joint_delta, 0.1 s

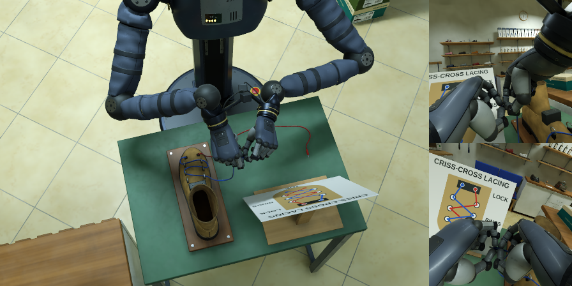R joints 47 22 -51 118 22 -87 71, 534 -4 173, 14 35 -93, 99 -4 14, 0, tips 18 37 106, 19 53 108, 7 44 64, -10 41 57, -21 41 52. L joints 42 38 -70 122 -25 -53 108, 538 7 176, 56 -59 -58, -78 -13 -62, 0, tips 18 -35 106, 19 -53 108, 7 -45 62, -10 -43 56, -22 -42 51. Torso joints 703. Base. Camera 1085 -153 1589, -40 5 -92, 14 99 -1

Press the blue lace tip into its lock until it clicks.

Rt502515491i503485490m500501500r499501499l500501499 L500500500499500500500505t500505501i499495500r500500500l500500500 B500500500
